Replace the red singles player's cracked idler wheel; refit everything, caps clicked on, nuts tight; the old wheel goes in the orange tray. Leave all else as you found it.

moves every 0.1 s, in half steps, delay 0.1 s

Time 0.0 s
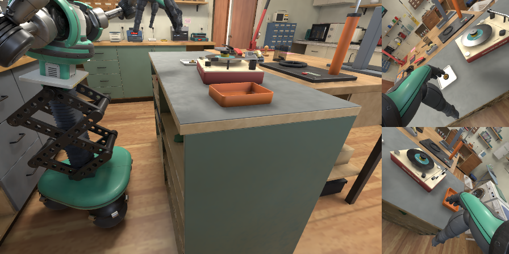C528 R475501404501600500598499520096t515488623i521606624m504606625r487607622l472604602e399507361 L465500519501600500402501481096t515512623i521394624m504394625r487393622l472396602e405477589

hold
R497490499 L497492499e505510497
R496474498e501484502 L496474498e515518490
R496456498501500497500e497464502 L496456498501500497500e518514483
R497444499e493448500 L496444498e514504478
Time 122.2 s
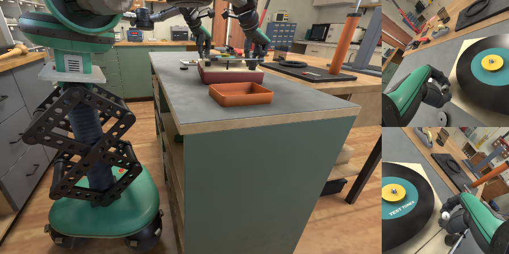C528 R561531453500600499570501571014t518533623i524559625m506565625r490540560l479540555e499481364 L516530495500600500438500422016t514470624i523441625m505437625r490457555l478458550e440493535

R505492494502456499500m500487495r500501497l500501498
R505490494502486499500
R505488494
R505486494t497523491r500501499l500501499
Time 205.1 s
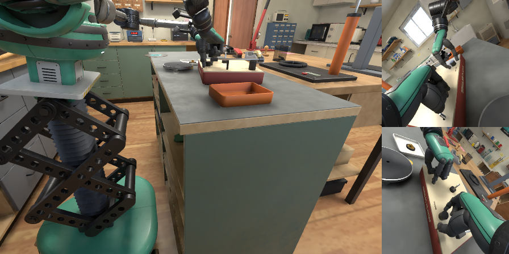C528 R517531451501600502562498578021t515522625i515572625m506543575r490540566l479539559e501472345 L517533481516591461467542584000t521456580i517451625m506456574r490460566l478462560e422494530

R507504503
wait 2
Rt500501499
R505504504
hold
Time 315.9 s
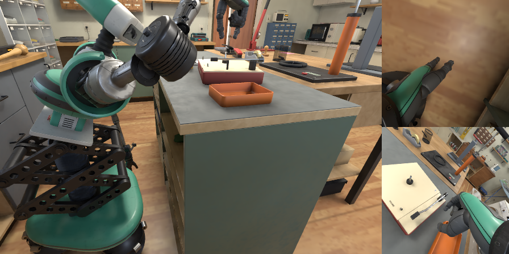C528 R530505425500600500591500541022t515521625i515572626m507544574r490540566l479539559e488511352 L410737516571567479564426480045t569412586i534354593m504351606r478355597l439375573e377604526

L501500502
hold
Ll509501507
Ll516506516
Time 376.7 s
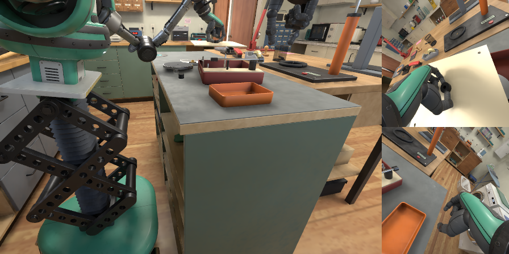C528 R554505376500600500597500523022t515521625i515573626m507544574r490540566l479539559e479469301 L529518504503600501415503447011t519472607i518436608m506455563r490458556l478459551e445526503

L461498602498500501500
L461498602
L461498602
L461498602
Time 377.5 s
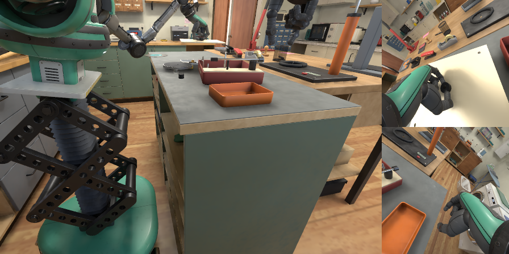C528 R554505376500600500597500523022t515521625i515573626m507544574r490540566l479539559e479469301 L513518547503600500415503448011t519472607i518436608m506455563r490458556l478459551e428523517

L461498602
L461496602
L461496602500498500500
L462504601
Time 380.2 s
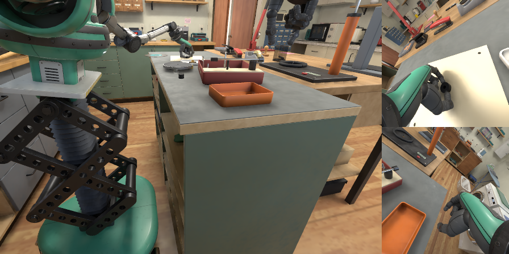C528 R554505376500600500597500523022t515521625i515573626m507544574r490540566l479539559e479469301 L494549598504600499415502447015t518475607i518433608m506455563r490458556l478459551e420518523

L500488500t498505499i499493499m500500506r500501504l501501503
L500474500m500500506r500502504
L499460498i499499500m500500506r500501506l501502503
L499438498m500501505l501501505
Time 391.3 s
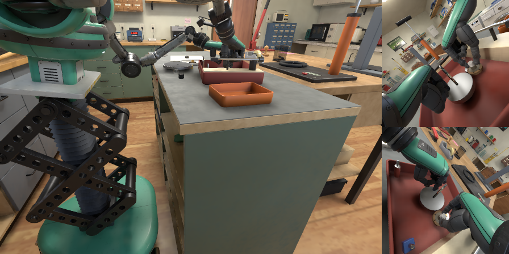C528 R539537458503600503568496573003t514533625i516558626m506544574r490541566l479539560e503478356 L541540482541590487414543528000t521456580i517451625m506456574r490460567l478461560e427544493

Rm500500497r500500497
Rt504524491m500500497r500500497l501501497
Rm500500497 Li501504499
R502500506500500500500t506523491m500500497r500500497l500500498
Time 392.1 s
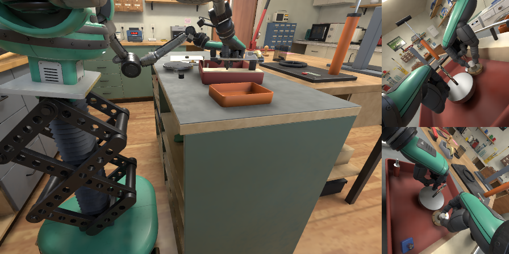C528 R539537458503600502569496573000t512535624i518556625m506544567r490540559l479540553e503477356 L541540482541590487414543528000t521456580i517452625m506456574r490460567l478461560e427544493

R500490507m500500497l500501499 Li500501499
R500490507
Rm500501498r499501499l500501499
hold
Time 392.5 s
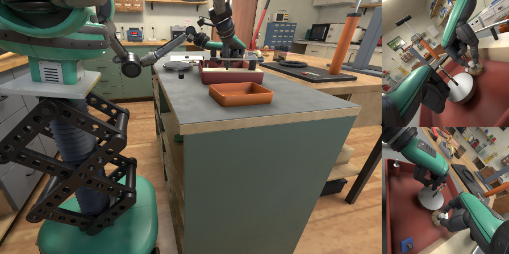C528 R539537458503600502569497573000t513535624i518556625m506544563r490541557l478541552e503477356 L541540482541590487414543528000t521456580i517453624m506456574r490460567l478461560e427544493

Rt509524491r500501499
hold
R501490504t509526489i502478490r500501499
R504490502t509527488i502478489
R504488502
R502488503i504479490 Li500499500
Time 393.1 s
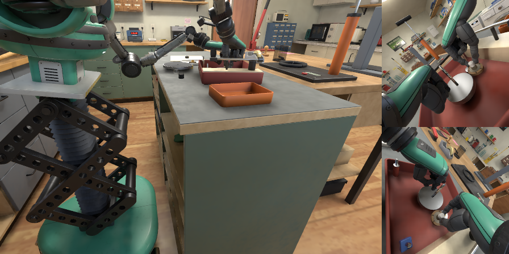C528 R540536457503600502568497573000t516536624i516555625m506545562r490543556l478542551e503476356 L541540482541590487414543528000t521456580i517454624m506456574r490460567l478461560e427544493

Rt505524489i503482492
R493494512t502518492i503483492 Li500499500
hold
Rt499498503i498502502m500498512r500497510l501497509
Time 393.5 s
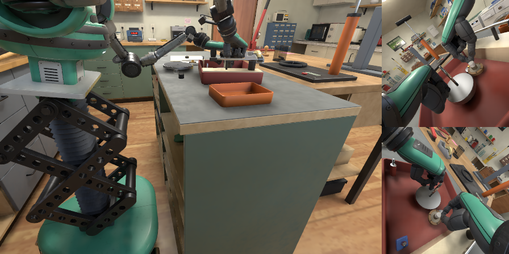C528 R540535457503600503569496573000t515544622i518551624m506545562r490543556l478542551e502476355 L541540482541590487414543528000t521457580i518454624m506456574r490460567l478461560e427544493

Ri498505502
Rt501500502 Li500499501
Rt503506498i501491497m500501502l500500501
Rt503503498i501491497 Li499498501
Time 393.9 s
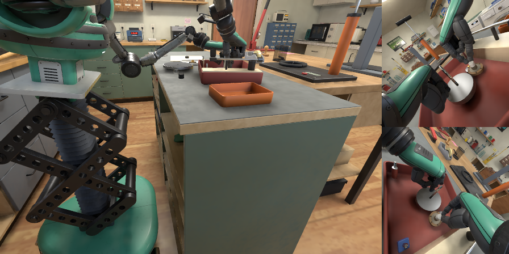C528 R540534458503600503568496573000t513543624i516556626m506543573r490540565l479539559e502476356 L541540482541590487414543528000t521457580i518453624m506456574r490460567l478461560e427544493

R502504503t503495500i500500499 Li499500500
R502502503t502486501i499510500m500500501l500500501
R501498504t502484501i498513500
R502496503t502484501i499511501
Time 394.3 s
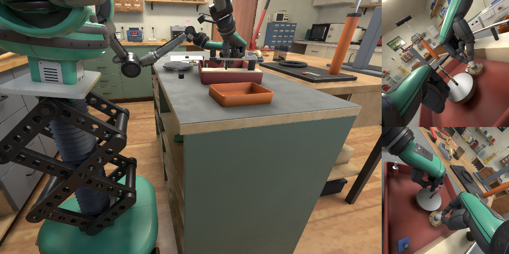C528 R540534458503600503568496573000t513540623i516556625m506544574r490540565l478539559e502476356 L541540482541590487414543528000t521456580i517452625m506456574r490460567l478461560e427544493

R504496502t501492500
R506498501t500498500
R504500502i500501500
R504500502 Li500502499
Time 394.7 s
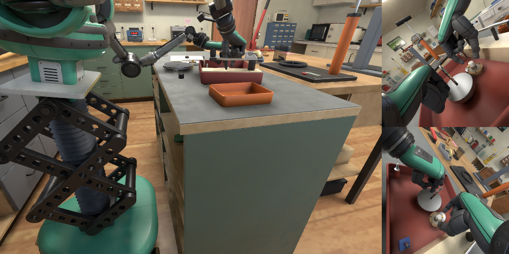C528 R539533458503600503568496573015t515525624i515566626m506544574r490540566l478539560e502475356 L541540482541590487414543528000t521456580i517451625m506456574r490460567l478461560e427544493

hold
Li500503499
hold
Li501504499
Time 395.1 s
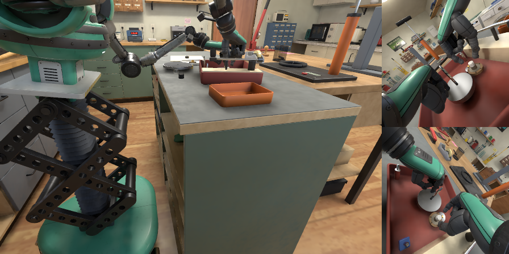C528 R539532458503600503568496573014t515526624i515567626m506544574r490540566l478539560e502475356 L541540482541590487414543528000t521456580i517450625m506456574r490460567l478461560e427544493

Li501505498
hold
Li501506498
Li501508497
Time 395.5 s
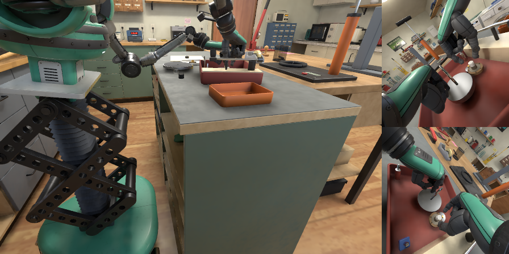C528 R540532458503600503568496573014t515526624i515567626m506544574r490540566l478539560e502475356 L541540482541590487414543528000t521456580i517449625m506456574r490460567l478461560e427544493

hold
Li501506498
R502504503 Li501506498
hold
Li501508497
hold
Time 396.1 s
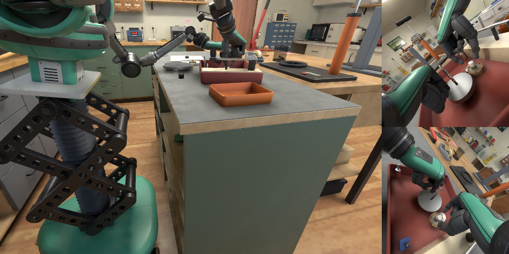C528 R539533458503600503568496573014t515526624i515567626m506544574r490540566l478539560e502475356 L541540482541590487414543528000t521456580i517450625m506456574r490460567l478461560e427544493

Li501509497
hold
R502508506
R498514508 Li501509497
R498520508
R501520504
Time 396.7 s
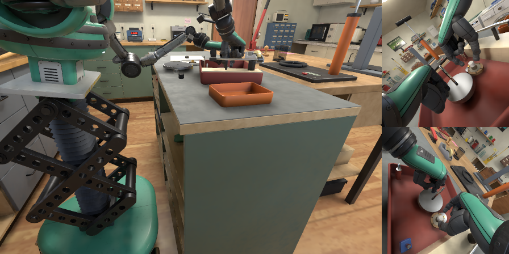C528 R539534459503600503568496573014t515526624i515567626m506544574r490540566l478539560e502476356 L541540482541590487414543528000t521456580i517452625m506456574r490460567l478461560e427544493

R504516502 Li501507498
R504512502
R504508502
Li501508497
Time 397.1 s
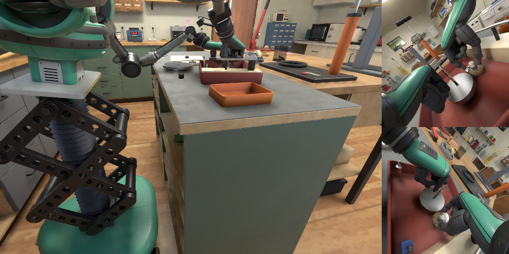C528 R539537459503600503568496573014t515526624i515567626m506544574r490540566l478539560e503477357 L541540482541590487414543528000t521456580i517452625m506456574r490460567l478461560e427544493

hold
hold
Li501507497
hold
Li501506498
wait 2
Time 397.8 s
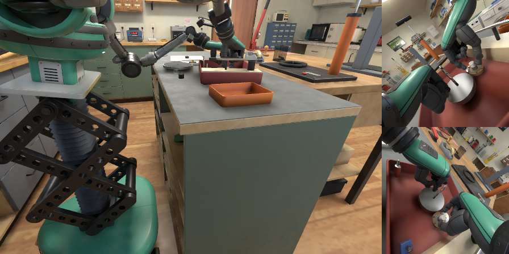C528 R539537459503600503568496573014t515526624i515567626m506544574r490540566l478539560e503477357 L541540482541590487414543528000t521456580i517454624m506456574r490460567l478461560e427544493

R500502500
R496504498 Li501505498
hold
Li501504498
Li501505498
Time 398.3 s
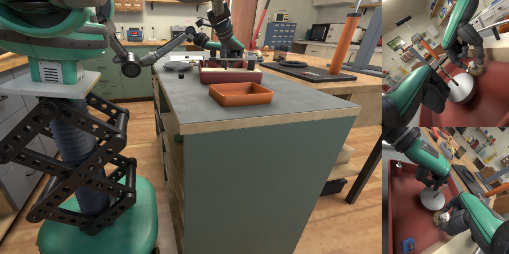C528 R538537458503600503568496573014t515526624i515567626m506544574r490540566l478539560e503477356 L541540482541590487414543528000t521456580i518454624m506456574r490460567l478461560e427544493

Li501505498
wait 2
R501502502
Li500504498
hold
R502502503
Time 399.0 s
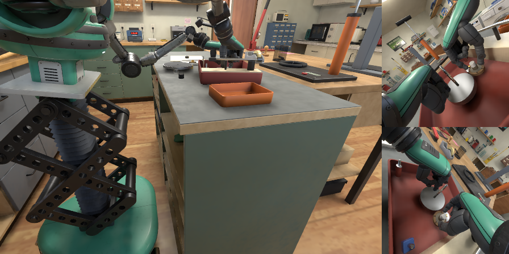C528 R538537458503600503568496573014t515526624i515567626m506544574r490540566l478539560e503477356 L541540482541590487414543528000t521457581i518455623m506456574r490460567l478461560e427544493

hold
Li500503499
R504502502 Li500502499
Li500501499
Li499500500
Li500501499
Rt500503500i500496500 Li499500499
Rt500505500i500494500 Li499498500
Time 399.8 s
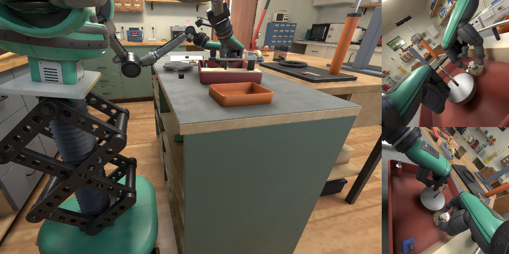C528 R538537458503600503568496573014t515526624i515567626m506544574r490540566l478539560e503477356 L541540482541590487414543528000t521457581i518454624m506456574r490460567l478461560e427544493

Rt500505500i500494500 Li499499500
Rt500504500i500494500
Rt500504500i501494500 Li499498500
Rt500499500i501494500 Li499497500
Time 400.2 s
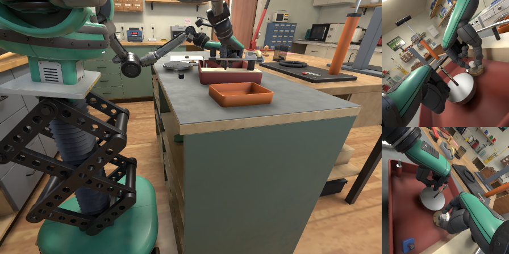C528 R538537458503600503568496573006t515530624i515560626m506544574r490540566l478539560e503477356 L541540482541590487414543528000t521457581i518454624m506456574r490460567l478461560e427544493

Rt500501500
Rt501510497i502490496m500500499l501500499 Li498496501
Rt502519494i503482492m500500497r500500497l501500497 Li498496501
Rt501515495i502486494 Li498495501
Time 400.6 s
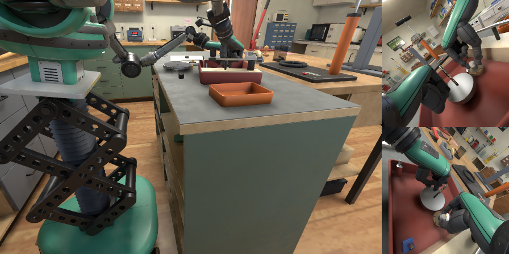C528 R538537458503600503568496573004t515531625i516557626m506544574r490540566l479539560e503477356 L541540482540590487414543528000t521457580i517453624m506456574r490460567l478461560e427544493

Ri502487495m500500497r500500497l501500497 Li498495501
Rm500500497r500500497l501501497 Li498494501
Ri503486495m500500497 Li498493501
Rt502514496i503485494m500500497r500500497l500500498
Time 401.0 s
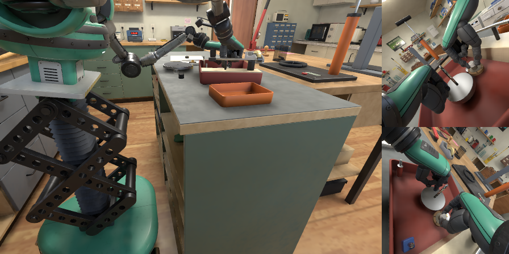C528 R538537458503600503568496573002t515533624i516557626m506544570r490540562l479539556e503477356 L541540482540590487414543528000t521456580i517452624m506456574r490460567l478461560e427544493

Rm500500497r500501497l500500498 Li498493501
Rt503516495i502482493m500500497l500500498
Rt503519493i502480491m500500497r500501498l500501498 Li498493501
Rt504521492i503478490m500500497r500501498
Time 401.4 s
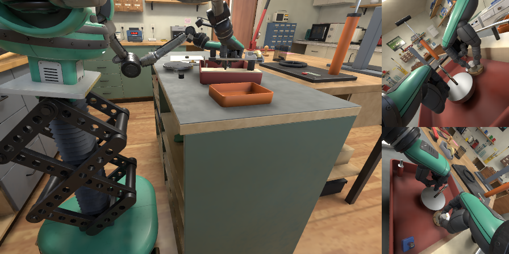C528 R538537458503600503569496573002t514533624i517557626m506544567r490540558l479540553e503477356 L541540482540590487414543528000t521456580i517450625m506456574r490460567l478461560e427544493

Rt504523492i502476489l500501499
Rt505519493i500481491m500501498r499501499l500501499 Li498494501
Rt506516495i502483493r499501499
Rt507519493i504481492r500502499l500501499 Li498496500
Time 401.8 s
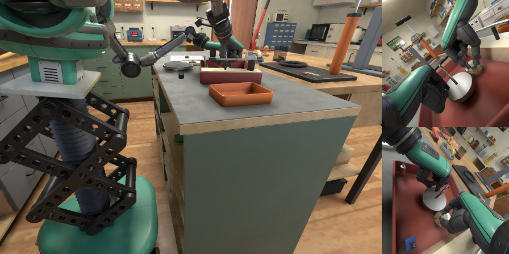C528 R537537459503600503568496573001t513534624i516555625m506544563r490541557l478541551e503477356 L541540482540590487414543528000t521456580i516448626m506456574r490460567l478461560e427544493

Rt506521492i504479490
Rt505522492i504478490
Li499498500
hold
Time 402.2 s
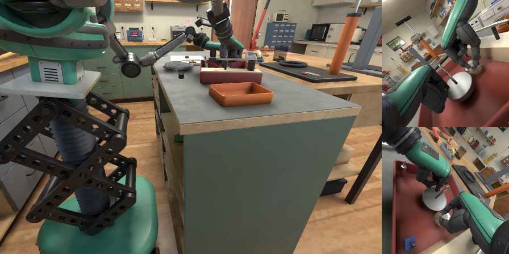C528 R538537459503600503568496573001t515535624i517555625m506545563r490543556l478542551e503477356 L541540482540590487414543528000t521456580i516447626m506456574r490460567l478461560e427544493

R504502499t503514495i501484493
R503500501t504516494i502482492 Li499500499
R504498499t504518493i504480491
Rt503521492i504477490 Li499501499
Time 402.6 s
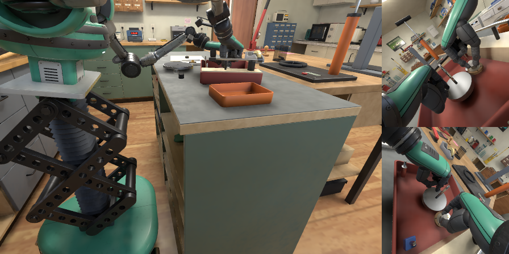C528 R538537459503600503568496573000t516535624i516556625m506545563r490543556l478542551e503477356 L541540482541590487414543528000t521456580i516446626m506456574r490460567l478461560e427544493

hold
R503498501t502520492 Li499502499
Ri503477489 Li500503499
hold
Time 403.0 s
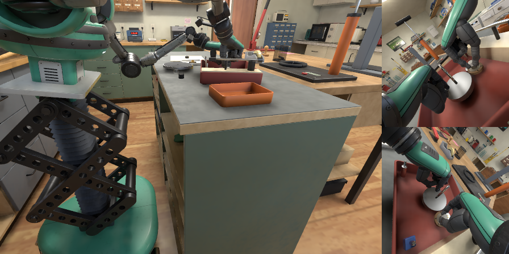C528 R538537458503600503568496573000t517536623i518555626m506545563r490543556l478542551e503477356 L541540482541590487414543528000t521456580i516447626m506456574r490460567l478461560e427544493

Rt501515494i501482492 Li500503498
R504500502t500505499i500494498 Li500504498
R504502499t500499500i501500500 Li500504498
R504502499i501501500
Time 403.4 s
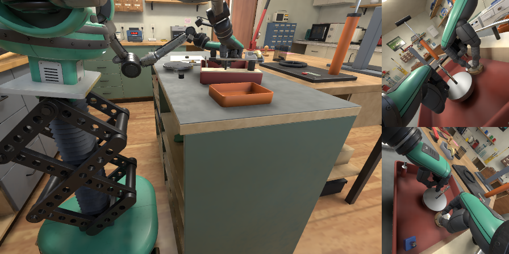C528 R538537459503600503568496573000t516535624i516555625m506545563r490543556l478542551e503477356 L541540482541590487414543528000t521456580i516447626m506456574r490460567l478461560e427544493

Rt500499500i501502500 Li500504498
Rt500498500i501502500 Li500505498
Rt500495500i500507500m500500502r500499501l500499501
R502498503t499487500i499514499m500499506r500499502
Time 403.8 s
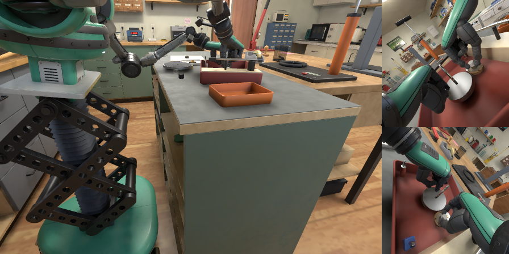C528 R538537458503600503568496573006t517531624i518560626m506545563r490543556l478542551e503477356 L541540482541590487414543528000t521456580i517448625m506456574r490460567l478461560e427544493

R502494503t498484500i498516499m500498507r500498506l500499504
R502488503t498483500i498517500m500499507r500499504l501497505 Li500504498
R502486503t500490500m500500505r500497504l501499506 Li500504498
R502482503t500496500m500501504r500498503e498482501
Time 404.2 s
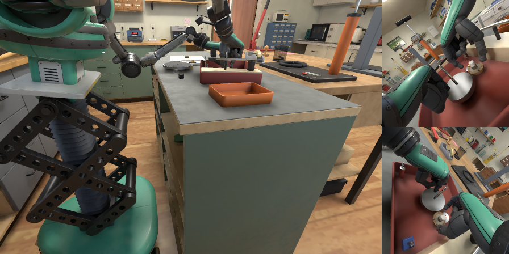C528 R538535458503600503568496573031t515514624i516578625m506543571r490541561l478539555e503477356 L541540482541590487414543528000t521456580i517449625m506456574r490460567l478461560e427544493

R502482503r500499503l500501503e498482501
R502484503l500500502
R501490502r500500502
R503494501r500500502 Li500502499
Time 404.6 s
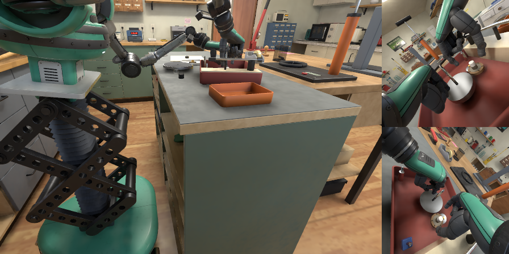C528 R538531458503600503568496573035t515512624i515581626m506544574r490539564l478539559e502474356 L541540482541590487414543528000t521456580i517450625m506456574r490460567l478461560e427544493

Rr500501501 Li500502499
Rr500501501
Li500501499
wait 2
R504508502498506501500 Li499500499
R504514502498512501500
